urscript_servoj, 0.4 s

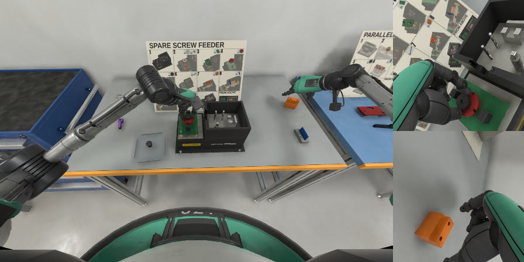R joints 55 54 -49 52 97 -51 -99, 624 -478 970, 47 -32 -82, 40 91 -12, 63, tips 15 -7 124, 15 100 126, 6 43 74, -10 40 66, -21 39 59. L joints 43 34 -51 119 36 -82 33, 442 32 1030, 2 0 -100, -87 48 -1, 2, tips 0 -34 125, 30 -59 126, 6 -44 73, -10 -42 64, -21 -40 58. Torso joints 365. Base. Head 0 52. Camera 86 0 1414, 60 0 -80, 0 -100 0
servoj([0.9594, 0.9343, -0.8555, 0.9109, 1.6863, -0.8873, -1.7339]) # right
rq_move(86) # right
set_thumb([0.015, -0.007, 0.124]) # right
set_index([0.015, 0.100, 0.126]) # right
set_middle([0.006, 0.043, 0.074]) # right
set_ring([-0.010, 0.040, 0.066]) # right
set_little([-0.021, 0.039, 0.059]) # right
servoj([0.7516, 0.5866, -0.8842, 2.0830, 0.6251, -1.4280, 0.5724]) # left
rq_move(250) # left
set_thumb([0.000, -0.034, 0.125]) # left
set_index([0.030, -0.059, 0.126]) # left
set_middle([0.006, -0.044, 0.073]) # left
set_ring([-0.010, -0.042, 0.064]) # left
set_little([-0.021, -0.040, 0.058]) # left
set_torso([0.365])
set_base([0.000, 0.000, 0.0000])
set_head([-0.0014, 0.9072])

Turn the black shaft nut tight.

set_index([0.015, 0.099, 0.126]) # right
set_ring([-0.010, 0.040, 0.065]) # right
rq_move(211) # left
set_thumb([0.014, -0.024, 0.125]) # left
set_index([0.016, -0.068, 0.125]) # left
set_middle([0.006, -0.044, 0.072]) # left
set_base([0.000, 0.000, 0.0001])
